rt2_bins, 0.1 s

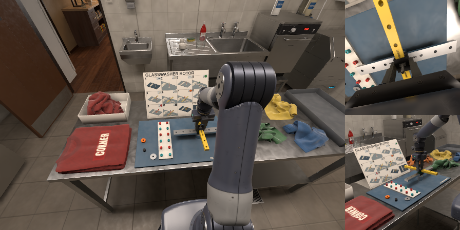R 516 -58 96, 0 0 -100, 1 -100 0, 36. Base. Head -6 45. Camera 22 145 706, 70 -7 -71, -10 -100 0

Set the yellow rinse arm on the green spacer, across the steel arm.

0 129 127 128 128 128 128 140 128 128 128 128 128
